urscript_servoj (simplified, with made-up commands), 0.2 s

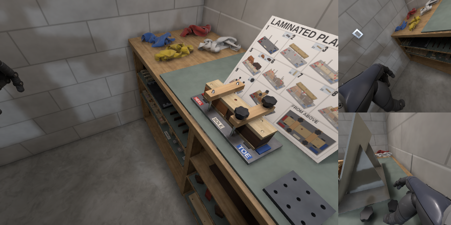R joints 91 83 -71 34 129 -91 -37, 378 -625 67, 19 64 -75, 98 -13 14, 81, tips 15 1 124, 24 97 126, 7 97 125, -10 40 66, -22 39 60. L joints 89 97 -49 103 96 -92 18, 402 381 202, 0 0 -100, -100 0 0, 44, tips 15 -6 124, 15 -87 125, 6 -44 74, -10 -40 66, -21 -39 59. Torso joints 449. Base. Head 0 46. Camera 112 -1 451, 69 0 -72, 0 -100 0
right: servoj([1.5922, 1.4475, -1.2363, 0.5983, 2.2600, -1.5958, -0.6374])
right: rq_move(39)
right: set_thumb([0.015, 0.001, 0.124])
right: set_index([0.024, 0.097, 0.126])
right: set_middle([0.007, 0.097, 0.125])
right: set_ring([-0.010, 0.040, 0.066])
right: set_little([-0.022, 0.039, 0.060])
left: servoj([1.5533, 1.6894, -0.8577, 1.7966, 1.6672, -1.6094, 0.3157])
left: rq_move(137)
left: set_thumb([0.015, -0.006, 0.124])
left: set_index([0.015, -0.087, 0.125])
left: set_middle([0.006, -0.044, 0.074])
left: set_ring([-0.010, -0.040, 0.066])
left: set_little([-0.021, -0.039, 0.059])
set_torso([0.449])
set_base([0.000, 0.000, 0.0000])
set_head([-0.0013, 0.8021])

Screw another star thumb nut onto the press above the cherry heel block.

right: servoj([1.6385, 1.4769, -1.2659, 0.7393, 2.1910, -1.5121, -0.6414])
right: rq_move(89)
right: set_thumb([0.015, 0.010, 0.124])
right: set_index([0.024, 0.086, 0.126])
right: set_middle([0.007, 0.086, 0.125])
right: set_little([-0.021, 0.039, 0.060])
left: set_index([0.015, -0.087, 0.126])
left: set_ring([-0.010, -0.040, 0.065])
